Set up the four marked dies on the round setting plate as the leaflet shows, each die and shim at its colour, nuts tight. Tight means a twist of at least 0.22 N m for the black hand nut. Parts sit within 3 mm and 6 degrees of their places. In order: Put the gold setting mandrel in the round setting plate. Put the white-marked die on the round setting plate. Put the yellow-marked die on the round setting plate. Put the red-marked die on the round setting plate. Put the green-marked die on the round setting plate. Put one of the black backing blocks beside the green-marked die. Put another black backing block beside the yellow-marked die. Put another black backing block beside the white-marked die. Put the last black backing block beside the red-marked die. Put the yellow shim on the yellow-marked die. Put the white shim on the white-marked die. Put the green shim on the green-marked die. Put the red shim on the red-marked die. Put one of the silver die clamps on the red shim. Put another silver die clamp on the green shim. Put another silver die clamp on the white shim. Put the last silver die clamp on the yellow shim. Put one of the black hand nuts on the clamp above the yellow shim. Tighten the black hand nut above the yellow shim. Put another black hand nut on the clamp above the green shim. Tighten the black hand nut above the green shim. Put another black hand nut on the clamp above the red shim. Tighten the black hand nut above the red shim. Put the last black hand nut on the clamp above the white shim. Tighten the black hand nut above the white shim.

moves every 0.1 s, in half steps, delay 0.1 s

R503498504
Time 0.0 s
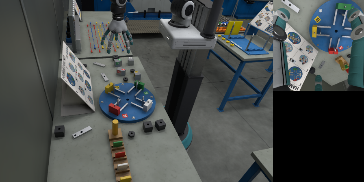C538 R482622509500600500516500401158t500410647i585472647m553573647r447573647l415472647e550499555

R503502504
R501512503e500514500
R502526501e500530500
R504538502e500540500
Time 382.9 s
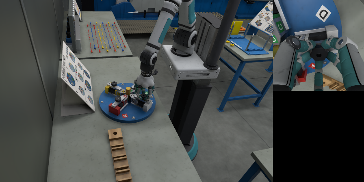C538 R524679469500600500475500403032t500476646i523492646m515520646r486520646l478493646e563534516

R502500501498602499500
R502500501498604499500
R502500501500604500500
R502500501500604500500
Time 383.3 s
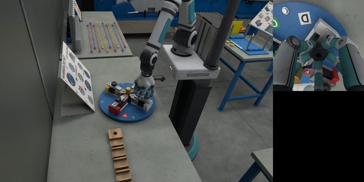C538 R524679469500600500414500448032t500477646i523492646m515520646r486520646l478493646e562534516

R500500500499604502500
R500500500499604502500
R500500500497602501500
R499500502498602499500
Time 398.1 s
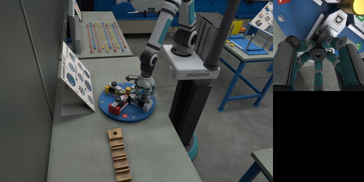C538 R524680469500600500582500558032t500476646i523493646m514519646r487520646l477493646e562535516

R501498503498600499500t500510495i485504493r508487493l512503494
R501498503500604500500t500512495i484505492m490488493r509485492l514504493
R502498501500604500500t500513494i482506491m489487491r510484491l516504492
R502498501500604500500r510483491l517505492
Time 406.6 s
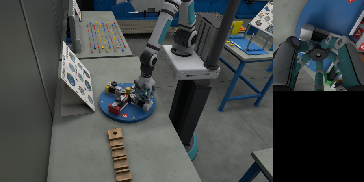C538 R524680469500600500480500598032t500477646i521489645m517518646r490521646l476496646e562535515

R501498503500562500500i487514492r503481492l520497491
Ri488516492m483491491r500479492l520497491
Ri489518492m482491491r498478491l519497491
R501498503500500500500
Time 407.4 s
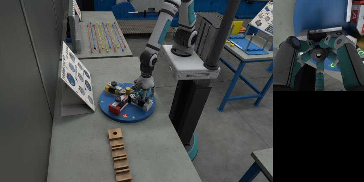C538 R524680469500600500504500600032t500477646i521489645m516518646r489522646l478492646e562535515

Rt500511495i490513493m488491493r502482493l515501493
R501496503t500504498i496505498m494497498r501493498l506500498
Rt500499500i501500500m501500500r501500500l499500500
R501496503m500501500r499500500
R501482503i501501500r499500500
R504462502t500500499m500501500l500500499
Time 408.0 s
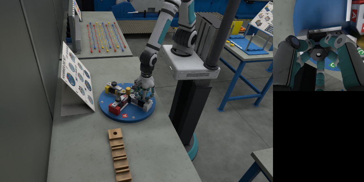C538 R524679469500600500505500600036t500475647i523487646m517519646r489524647l476492647e562534516

R512440504t500498499i502500499m501502499r498502499l498499499
R525428509t500493500i506499500m503506500r495504499l494498500
R543426512t500490501i511499501m504509500r492506500l490497501
R556430514t500489501i513499501m505511501r491507501l489497501
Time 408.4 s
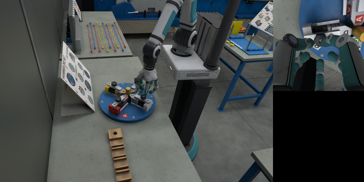C538 R529665470500600500506500600046t500469647i528487646m520524646r485527646l471490646e573529527

R562430515t500489500i513499501m506511501r491508501l488497501
R562430515t500490499i511498500m506509500r492508500l490497500
R559436514t500493500i507499500m504505500l493498500
R552444512r497503500
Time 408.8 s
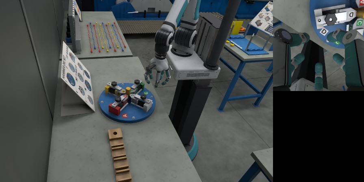C538 R542650473499600500506500600072t500456646i541486646m526535647r475535647l459487647e585527544

R540456510t500499500
R526470507
R513484505
hold
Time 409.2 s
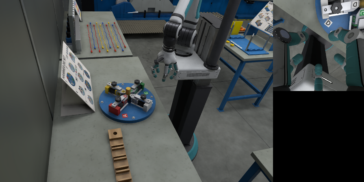C538 R549643475500600500506500600074t500455646i543486647m527536647r474536647l458486647e589527552

hold
hold
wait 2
R499500502
R497500501
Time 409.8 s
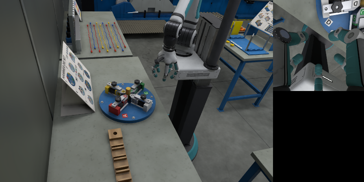C538 R549643475500600500506500600074t500455646i543486647m527536647r474536647l458486647e589527551

hold
hold
hold
hold
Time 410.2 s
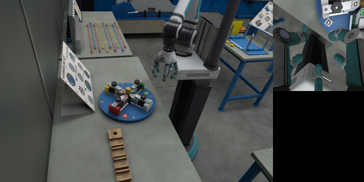C538 R548644475500600500506500600074t500455646i543486647m527536647r474536647l458486647e589527551

hold
hold
hold
hold
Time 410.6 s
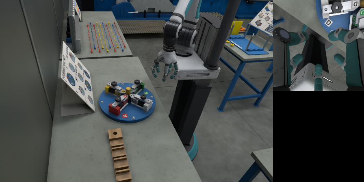C538 R549644475500600500506500600074t500455646i543486647m527536647r474536647l458486647e589527551

hold
hold
hold
hold
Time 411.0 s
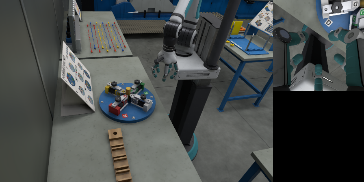C538 R549644475500600500506500600074t500455646i543486647m527536647r474536647l458486647e589527551

done
